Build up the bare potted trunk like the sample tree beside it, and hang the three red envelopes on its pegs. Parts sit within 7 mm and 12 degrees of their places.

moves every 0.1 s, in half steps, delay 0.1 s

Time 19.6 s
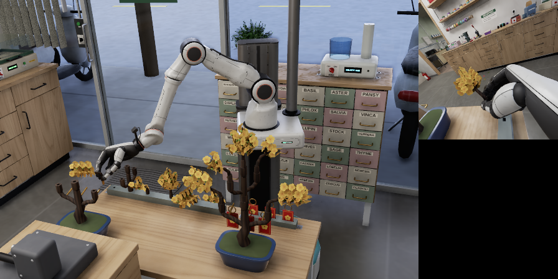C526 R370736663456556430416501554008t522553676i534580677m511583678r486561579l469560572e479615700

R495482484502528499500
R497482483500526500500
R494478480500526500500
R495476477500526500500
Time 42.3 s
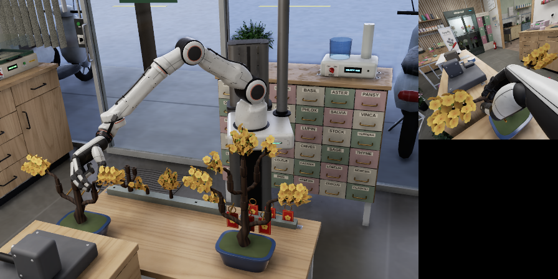C526 R383701585525567430407495463019t521545676i534584677m508588678r485560582l469558574e476610682

R502494503t500499500i500504501r500499506l500499505
R497482518t500494500i500508500m500506500r500500505l500501504
R490466537t500491500i500510500m500509500r500500503l501500502
R488458560500502500500i500509500r500500503l501500502
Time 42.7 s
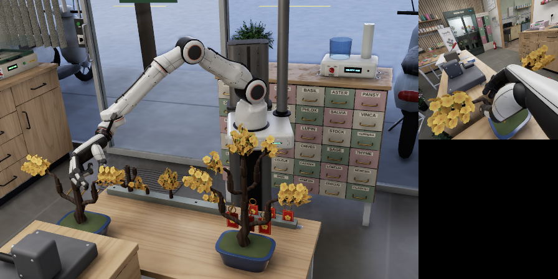C526 R382699588525567430407495463032t521540676i534593678m509593678r486559590l469557581e476609683

R490460577499504498500
R502484593498510497500r500499502l500499502
R513512603495514496500
R525530603495518496500r500499502l501499501
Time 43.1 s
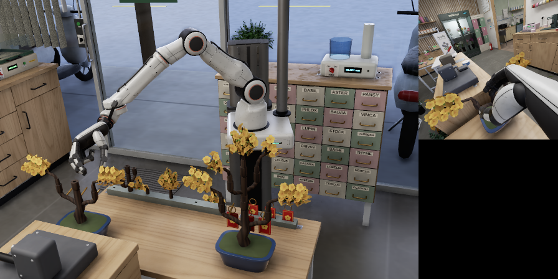C526 R381694605521565427405496469044t521534676i534600678m509599678r486558593l469556583e479603691

R529538602495518496500l501500501
R533542597495518496500l501500501
R535544596497518495500
R538544597498520497500
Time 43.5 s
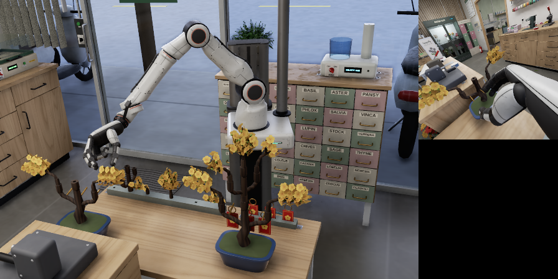C526 R385701624513562423402497481044t521534676i534600678m509599678r486557594l470556584e483597699

R536540598498520497500
R538538601498522497500
R538532597497522499500
R540536598496524500500
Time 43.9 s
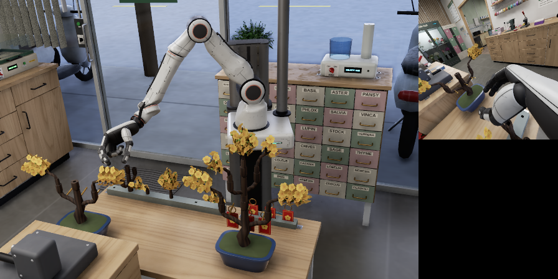C526 R392709646501560420400498498045t521534676i534600678m509599678r486557594l470556585e487593706

R539542591494528499500
R536562576496530498500
R532580555496528498500
R529592531498526497500
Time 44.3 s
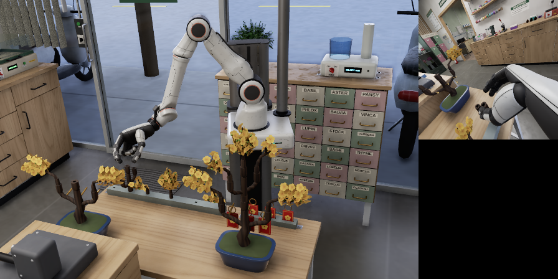C526 R400721667482557420402499521045t521534676i534600678m509599678r486557594l470556585e486594713

R524594511501524497500
R516590495502520499500
R504578483503514501500
R493554474
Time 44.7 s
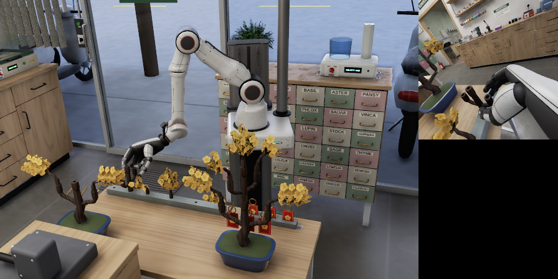C526 R403740669470557423407500537045t521534676i534600678m509599678r486557594l470556585e473605710

R491534470
R494514480500502500500
hold
hold
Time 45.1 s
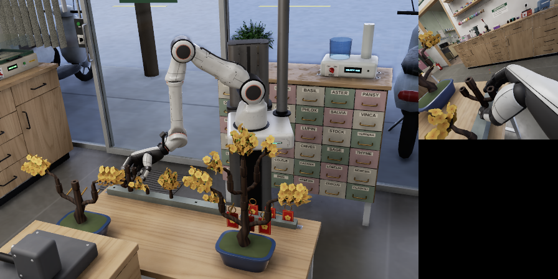C526 R401747664468557424408500539045t521534676i534600678m509599678r486557594l470556585e468613704

hold
hold
hold
R501498497
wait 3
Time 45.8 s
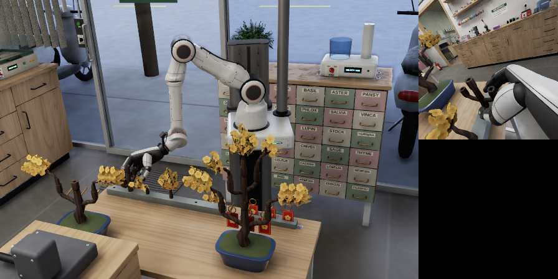C526 R401747664468557424408500539045t521534676i534600678m509599678r486557594l470556585e468613704

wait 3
R500504493t500505500i500494500m500494500
R498508485t500510500i500489500m500488500
R497510483t500511500i500488500m500488500
R499510487t500510501i500487500m500487500
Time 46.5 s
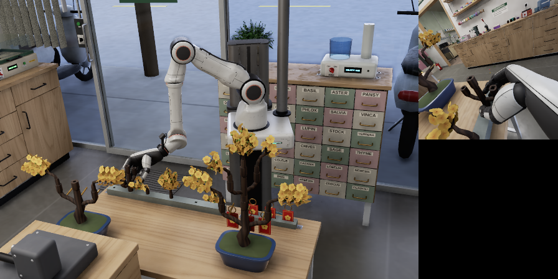C526 R400748662468557424408500539030t521540676i534592678m509591678r486557594l470556585e467614702

R500506493t500509501i500494500m500494500
Rt500503500i500494500m500499499
Rt500506497i499497498m500496497r500500499l500500499
Rt502519492i498490496m500488494r500500496l501500497
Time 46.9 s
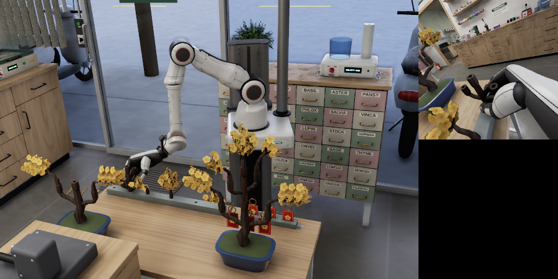C526 R400749661468557424408500539018t521546678i534583679m509586678r486557594l470556585e467615701

Rt503530488i497486494m499483493l501501496
R502498499t504535486i497485494m499482492r500500496l501501496
Rt504536485i497484493m498481491r500500496l501501496
Rt504537485m499480491r500500496
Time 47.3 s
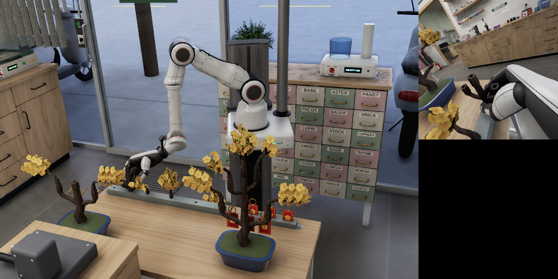C526 R400749661468557424408500539014t522548676i534582677m509585677r486557590l470557580e467616701

Ri497484494r500501496l500501497
R502498499500500500500r500501496l500501497
Rt504536485r500501496l500501497
Rt504535485m498481491r500501496l500501497
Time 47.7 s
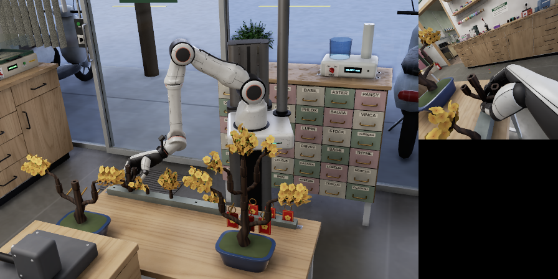C526 R400749661468557424408500539014t522548676i534581677m510585677r486558585l469558576e467615701

R502492499t503534486i497485494r500501496l500501497
R502482499t503533487m498482492
R502472499r499502498
R502466499t503532487i497486494
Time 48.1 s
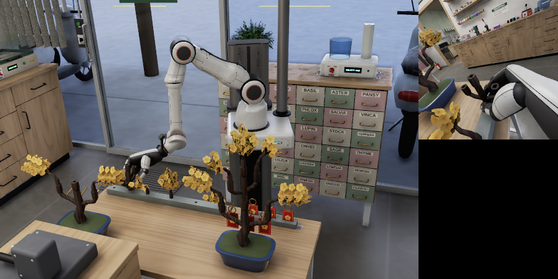C526 R400747661468557424408500539014t522548676i534582677m509585677r486559581l469559573e468614701

R502466499r499502499
R500470500t503532488i497486495
R500482500t503532487
hold
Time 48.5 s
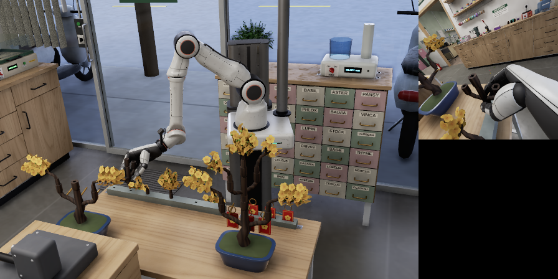C526 R400741661468557424408500539014t522548676i533582677m508585678r485560580l469559572e472608702

hold
hold
hold
R498492489500506500500
R491482478500516500500
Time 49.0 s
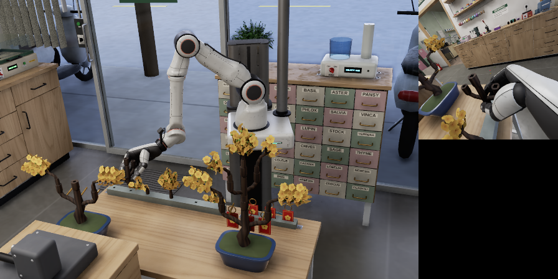C526 R399740661467557425408500540014t522548676i533582677m508585678r485560580l469559572e473607702

R485474465502522499500
R481468458503528501500
R479466456501530502500t503531488m499483493
R482466457501530502500
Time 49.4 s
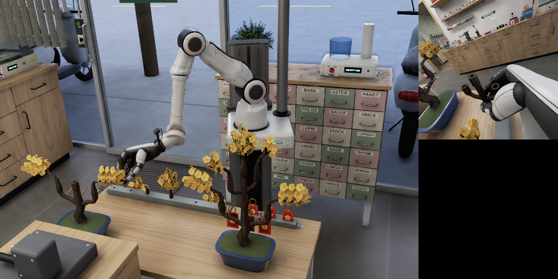C526 R395734654455558432416500555014t522548676i533582677m508585678r485560580l469559572e478604692

R485468457500530500500
R487466456500528500500
R487466456502526499500
R484462456502526499500t502530489i498487495
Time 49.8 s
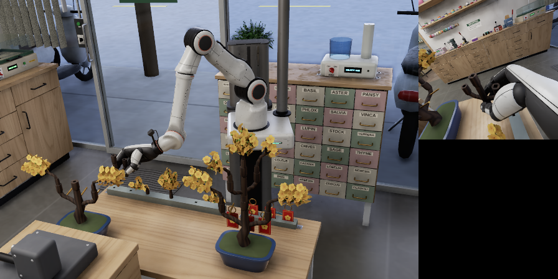C526 R390728645442558443430500572014t522548676i533582677m508584678r485560580l469559572e486600681

R482456452502524499500
R478448446503520501500
R472440437501516502500
R465430430500512500500
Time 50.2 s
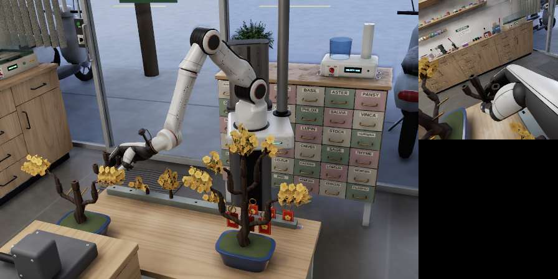C526 R386720637434559453442499581014t521548676i534582677m508584678r485560580l469559572e493599674

R464424428498508501500
R462422429499506503500
R463426434499504503500
R461424430
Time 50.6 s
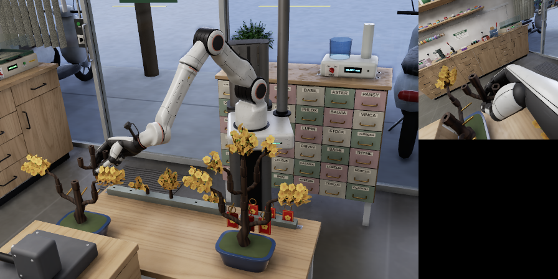C526 R376702619430558459449499586014t521548676i534582677m508584678r485560580l469559572e496599671

R462428436498504501500
R464430440498506501500
R473448453500506500500
R482466471500504500500
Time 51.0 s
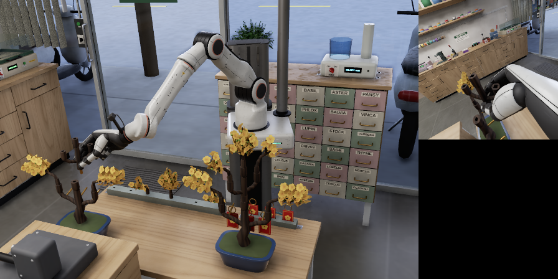C526 R369689607429558461452500587014t521548676i534582677m508584678r485560580l469559572e496602666

R493482488
R499490498
hold
hold
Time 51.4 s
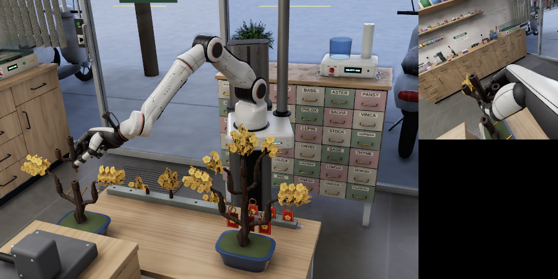C526 R366685603428559462453500588014t521548676i534582677m508584678r485560580l469559572e495604664

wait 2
R502496503
R503496505t501530489m500484493
hold
R502496503
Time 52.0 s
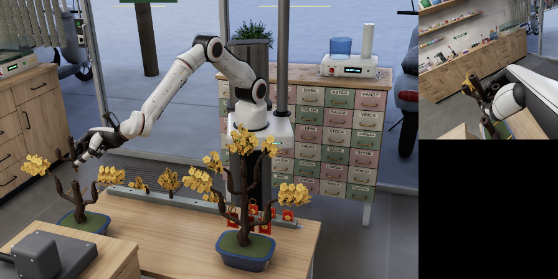C526 R366684603428558462453500588014t521548676i534582677m508584678r485560580l469559572e495604665

hold
Ri498488496
Rt501529489
hold
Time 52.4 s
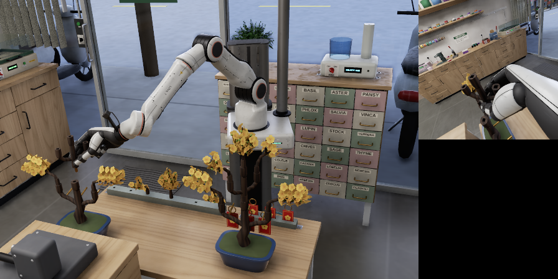C526 R366684603428558462453500588014t521548676i534581677m508584678r485560580l469559572e495604665

hold
hold
R502500485501502497500
R501502468500502496500
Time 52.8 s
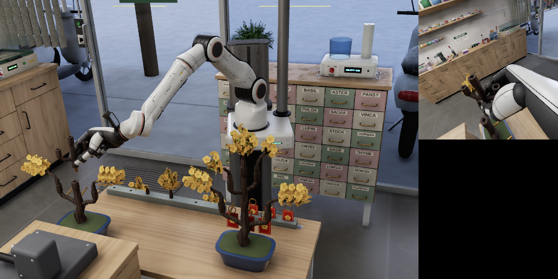C526 R366684603428559462453500588014t521548676i534581677m509585678r485560580l469559572e495604665

R502506458498502497500
R502508458498504497500
R502510473t502528490i497489496
R501514490
